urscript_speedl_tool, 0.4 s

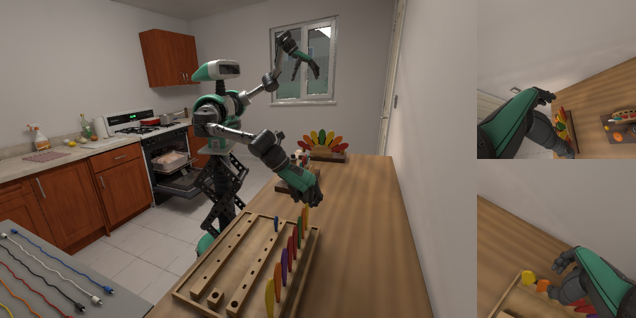R 170 352 589, 10 98 19, 88 0 -48, 29, tips 15 25 125, 23 69 125, 6 69 126, -10 40 66, -21 39 60. L 340 8 1213, 0 100 0, -97 0 24, 96, tips 15 12 123, 21 -106 124, 4 -106 125, -13 -107 122, -28 -104 102. Base. Camera 1402, -3 33 94, 100 8 0

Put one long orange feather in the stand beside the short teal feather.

speedl(in_tool([-0.007, -0.003, 0.046, 0.00, 0.00, -0.01]), a=5) # right
rq_move(206) # right
set_thumb([0.002, 0.015, 0.001]) # right
set_index([0.000, -0.010, 0.000]) # right
set_middle([0.000, -0.012, 0.000]) # right
set_ring([0.000, 0.000, 0.000]) # right
set_little([0.000, 0.000, 0.000]) # right
speedl(in_tool([0.000, 0.000, 0.000, 0.00, 0.00, 0.00]), a=5) # left
rq_move(0) # left
set_thumb([0.000, 0.000, 0.000]) # left
set_index([0.000, 0.000, 0.000]) # left
set_middle([0.000, 0.000, 0.000]) # left
set_ring([0.000, 0.000, 0.000]) # left
set_little([0.000, 0.000, 0.000]) # left
set_base([0.000, 0.000, 0.000])
